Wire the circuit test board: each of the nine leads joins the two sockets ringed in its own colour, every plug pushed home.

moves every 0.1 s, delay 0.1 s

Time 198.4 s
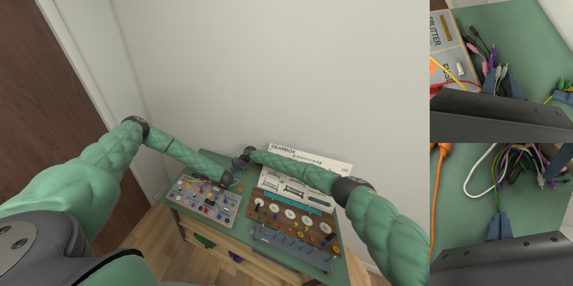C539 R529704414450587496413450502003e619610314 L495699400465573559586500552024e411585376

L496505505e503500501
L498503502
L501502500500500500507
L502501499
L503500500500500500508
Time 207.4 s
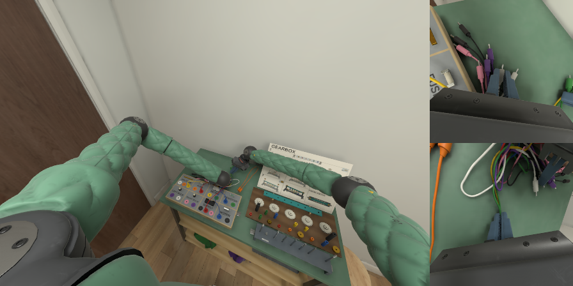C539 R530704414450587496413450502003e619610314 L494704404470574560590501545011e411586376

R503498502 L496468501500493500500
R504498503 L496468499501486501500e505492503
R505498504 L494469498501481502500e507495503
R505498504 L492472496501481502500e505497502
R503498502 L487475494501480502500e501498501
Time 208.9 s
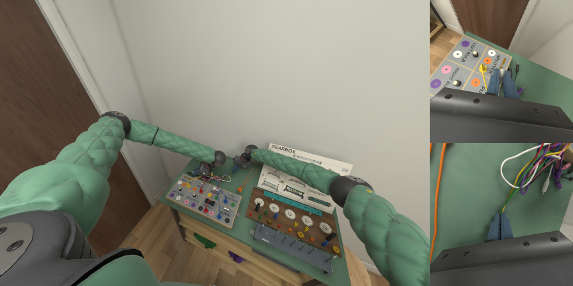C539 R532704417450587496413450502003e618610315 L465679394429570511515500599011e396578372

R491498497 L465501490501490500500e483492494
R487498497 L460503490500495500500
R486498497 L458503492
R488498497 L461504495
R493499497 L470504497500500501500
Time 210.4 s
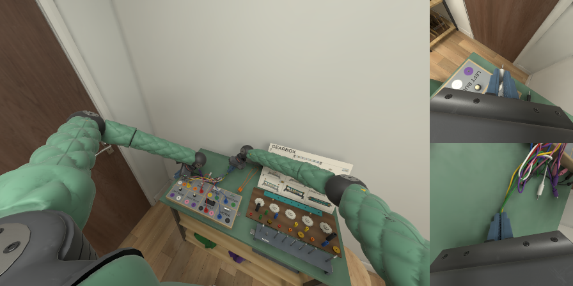C539 R525704416450587496413450502003e615611316 L439682389428569501502501600011e376573363

R500498499 L500499499
hold
hold
hold
L501498498504497495500
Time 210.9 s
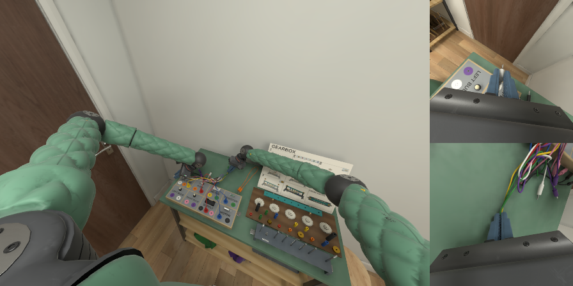C539 R525704416450587496413450502003e615611316 L438683389428569501502501600011e376573363

L502497498507493489500
L502498498509490484500e480497487
L502499498511488482500
L503498498513487480500
L504499498513487480500
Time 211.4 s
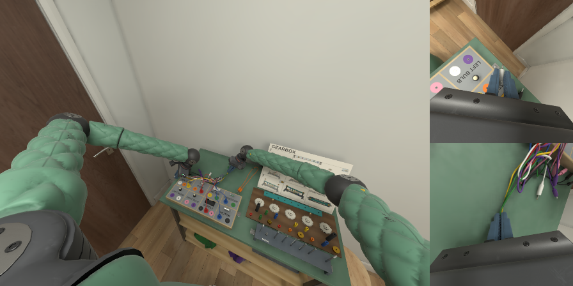C539 R525704416450587496413450502003e615611316 L439683389447585503484486598011e366572356

L505500499513487479500
L505500499513487480500
L504501498512487480500
L503501499512487480500
L503502499513487479500
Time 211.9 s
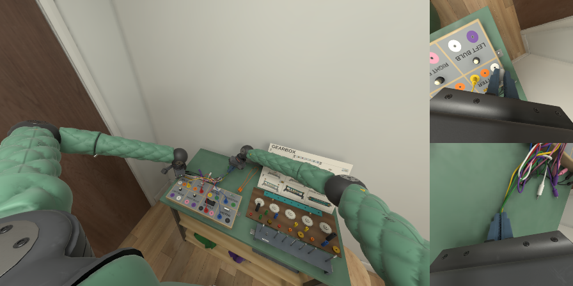C539 R525704417450587496413450502003e615611316 L442684389479597516453476585011e350571342

L503502499513487479500
L503502499513486479500
L503502498513486479500
L503503499514487480500
L502503500514487480500
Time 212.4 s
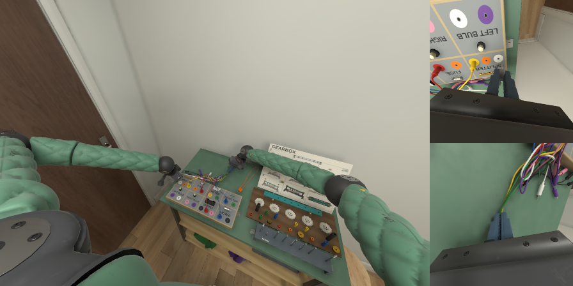C539 R525704417450587496413450502003e615611317 L443686389509592538425481564011e338571327

L502503499513487479500
L502502498512488480500
L502504498510490484500e499507497
L501505498508493489500e503508502
R501498499 L501506499504496494500
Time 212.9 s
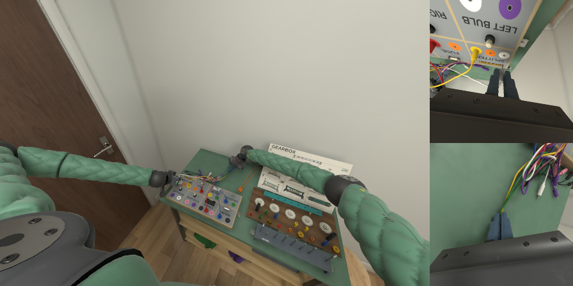C539 R526704417450587496413450502003e616611317 L444688390527575560410498543011e333573320

L500508499
L500505499
L501502499
hold
L500499498
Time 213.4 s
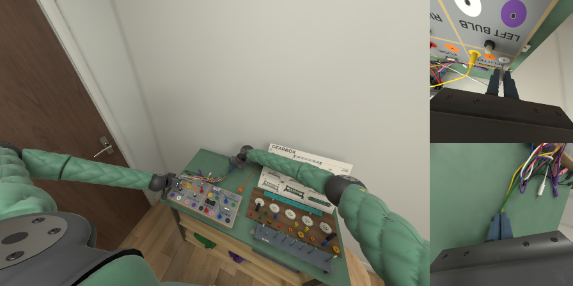C539 R525704417450587496413450502003e615611317 L444692390528573562409500541011e334575320

hold
hold
hold
hold
hold
L502499499
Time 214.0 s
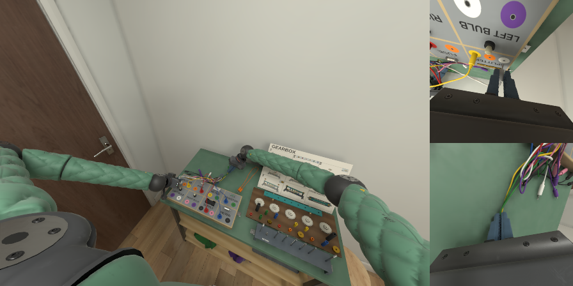C539 R526704417450587496413450502003e615611317 L444692390528573562409500541011e334575320

hold
hold
hold
hold
L499502498
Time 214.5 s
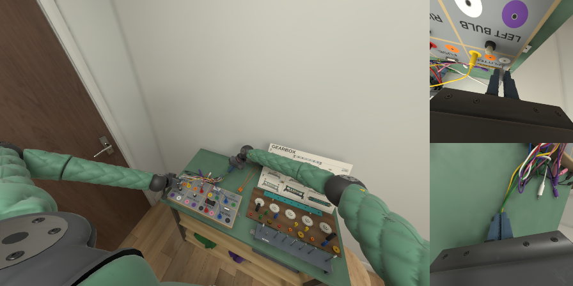C539 R525704417450587496413450502003e615611317 L445692390528573562409500541011e334576320

L499505498
L500506498
L500505499
L500502499
hold
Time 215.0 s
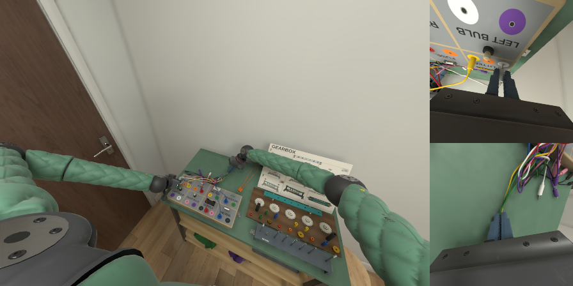C539 R526704417450587496413450502003e615611317 L444694390528573563409500541011e334577321

hold
L501504498
L501509498
L501511498
L501511498
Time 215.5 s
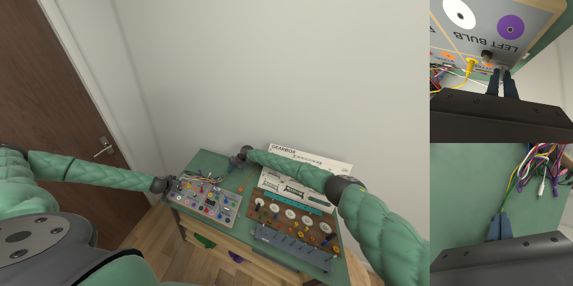C539 R526704417450587496413450502003e615611317 L444696390528572563409500541011e335578321

L501511499499500500500
hold
hold
L501508499
hold
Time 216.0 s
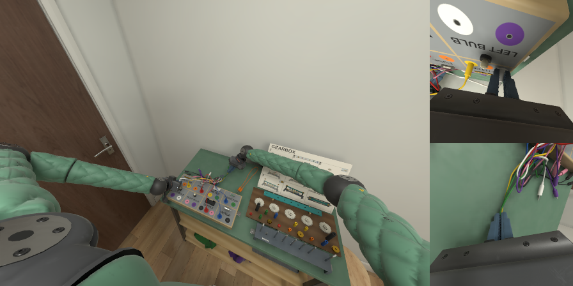C539 R525704418450587496413450502003e615611318 L444698391528571564409500541011e335579322

L501509499
hold
hold
L501504498
L500500498497500501510
L500499498498500501505
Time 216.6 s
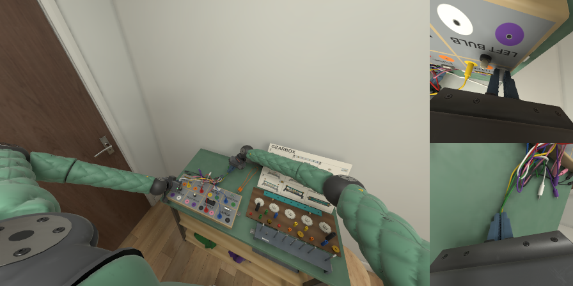C539 R525704418450587496413450502003e615611318 L444698390528572564409500541011e335579322

hold
hold
L500496497
L498486493
L496475489500502502500
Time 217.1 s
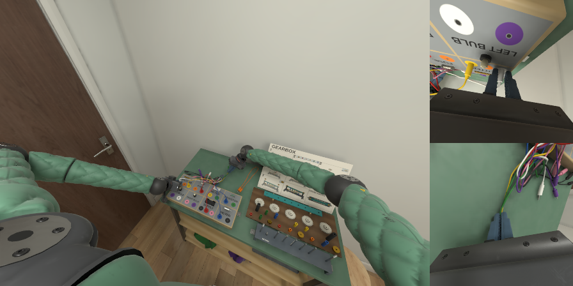C539 R525704417450587496413450502003e616611317 L444697389528572563409500541016e335579321

L497467490499508510500
L499466494499515519500
L502465499499520524500
L505465504499521526500
L510467509499521527500e511494520
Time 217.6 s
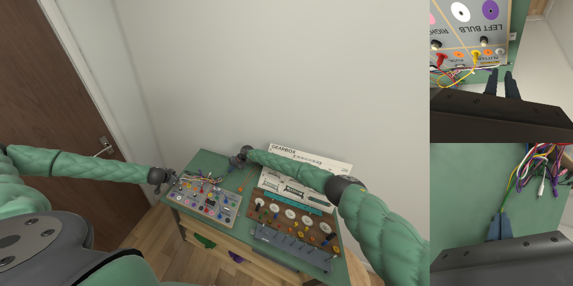C539 R526704417450587496413450502003e616611317 L443679387520580556425476561016e331570317

L514470513499521527500e518497529
L519474517499522527500
L522481519499521527500
L525487521499521526500
L526491522499521526500
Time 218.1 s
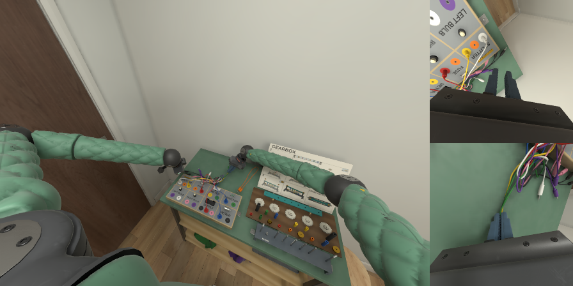C539 R525704417450587496413450502003e615611317 L452666396499587550474451583016e340568331

L527496522500521527500e547502549
L526502521500521527500
L526507521499521526500
L524512519499521526500
L520518516499521526500
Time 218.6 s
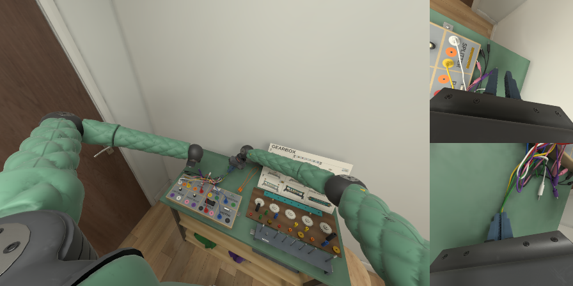C539 R525704416450587496413450502003e615611316 L465668409477581553534456583016e363570354

L517523513500521526500
L513527509500521526500e549508527
L510530506499521525500e549508524
L508533504499520525500
L505534501500517521500e536522512
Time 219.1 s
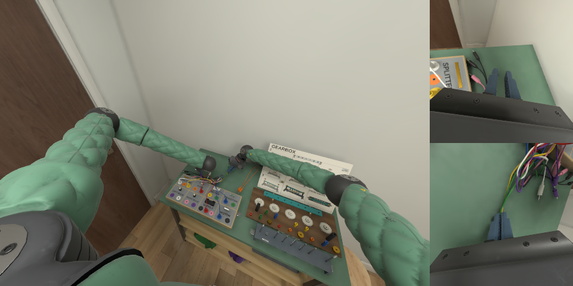C539 R525703416450587496413450502003e615611316 L473683415463567564579486560016e387573369

L503535500500511513500e520533502
L500531499500504505500
L499519498
hold
hold
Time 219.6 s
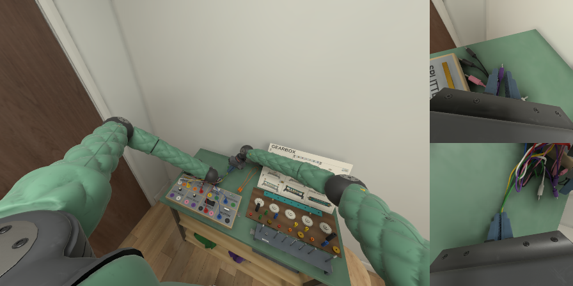C539 R525704416450587496413450502003e615611316 L473698416461561569587500549016e397584371

hold
hold
hold
hold
L499502503497500498500
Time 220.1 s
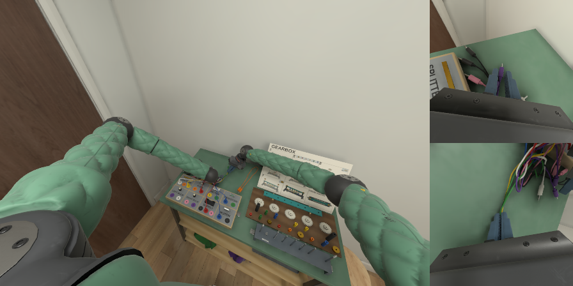C539 R525704416450587496413450502003e615611316 L473698416461561569587500549016e397584371

L498506506494499497500
L497509508494499497500
L497510508496500498500
L498509505
L500507501
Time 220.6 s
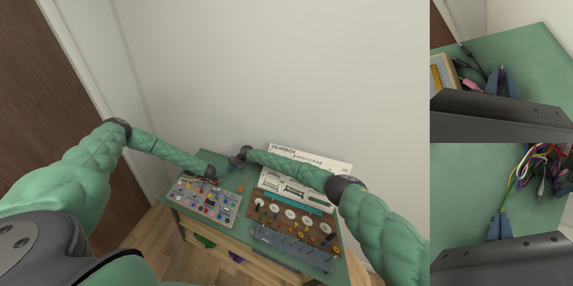C539 R525704416450587496413450502003e615611316 L472703420464568563587500550016e395584370

L501503499
hold
hold
L501500499499500499484
hold
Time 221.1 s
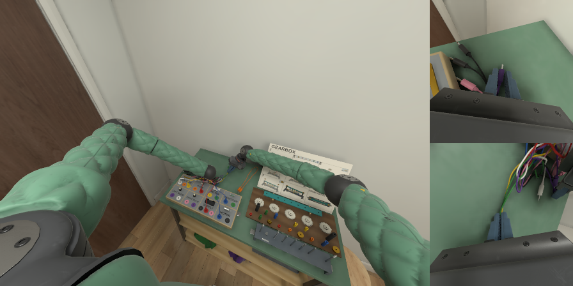C539 R525704417450587496413450502003e615611317 L472705421463568564587500550016e396586371

L501500499500500500500
hold
hold
hold
L501488499
R501498499 L501476499500499499500
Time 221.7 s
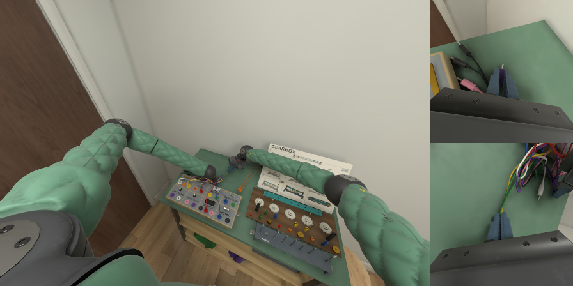C539 R525704417450587496413450502003e615611317 L472705420463568563587500550011e396586371

R502497499 L500469498500494500500e500488503
L498469496500488500500e507490505
R502498499 L499472495500484500500e510496505
R503498499 L498476494500482501500
L496479491500482501500
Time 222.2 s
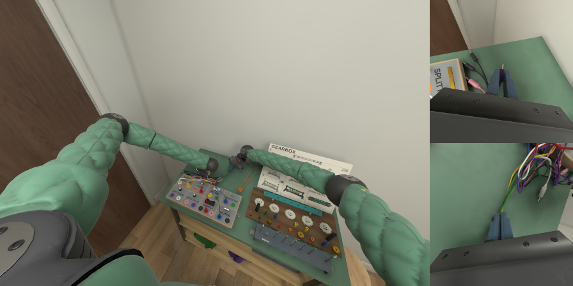C539 R525703417450587496413450502003e615611316 L471691419455569557578499563011e394579371

R502498500 L495480488500482500500
L492483484500481500500
L491486482500482501500
L491489481500482501500
L491491480500482500500
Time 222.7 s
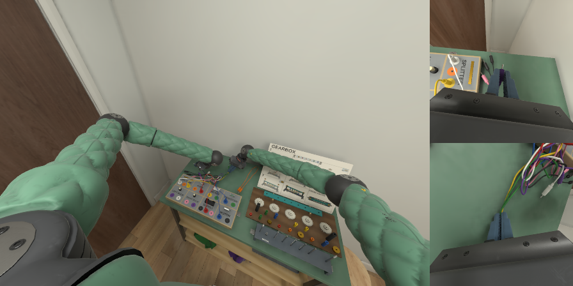C539 R526703417450587496413450502003e615611316 L468681413438569538552500585011e394580371

L490493479500481500500e503505500
L490495478500481500500e505500502
L490496479499482500500e505496503
L489497479499482500500e506493504
L489496479500481500500e505491504
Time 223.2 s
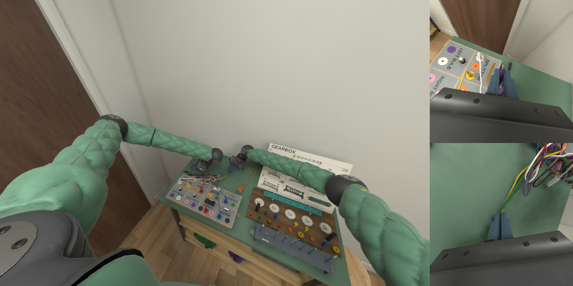C539 R526704417450587496413450502003e615611316 L462679402429569514520500598011e392580370

L489497479500481500500e503491503
L488498479500482500500e502493502
L488498479500482501500e497498499
R500499497 L487499479499481500500e493504496
R498499496 L487499480499482500500e494501497
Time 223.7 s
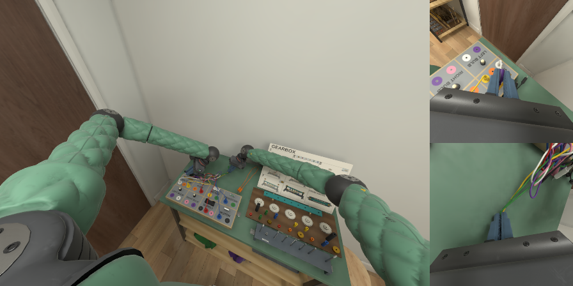C539 R525704417450586496413450502003e615611316 L455679390429569487482500598011e388575369

R497499495 L487499479500482500500e494495498
R497498494 L485500478500483500500e489497495
R497498492 L479501473500489500500e482503490
R496499492 L472502467500495501500e477503487
R496499492 L469503466e476501486
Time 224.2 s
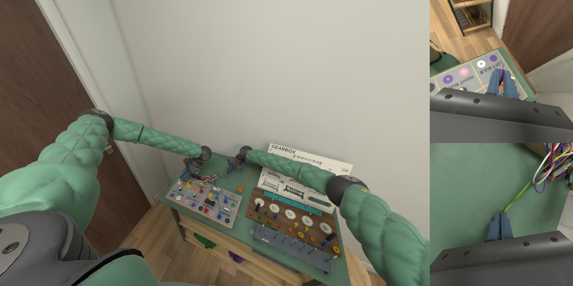C539 R523704414450586496413450502003e616611315 L448679379435569468457500590011e381573365

R497498493 L467504468
R498498495 L470504475
R500499497 L475504482
R501499498 L485502489
hold
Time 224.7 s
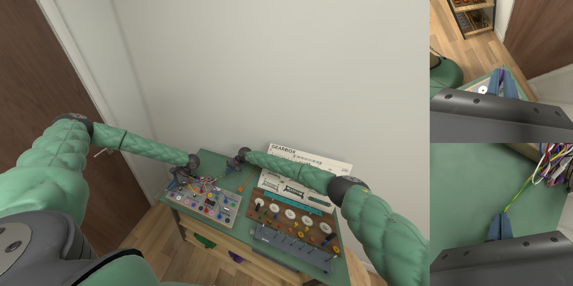C539 R521704412450587496413450502003e617611316 L433682366435569468455500589011e367573357

hold
hold
hold
L499499498501500499500
L499499499505498495500
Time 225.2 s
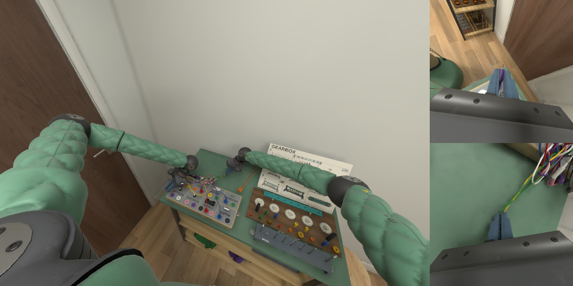C539 R521704411450587496413450502003e617611315 L432682364435569467455500589011e366573356

R501498498 L500499499509496491500
R500498498 L502498499514494486500
R499498498 L503499500517493483500
R498498498 L503500500519492482500e468492472
R498498497 L504500501519492482500
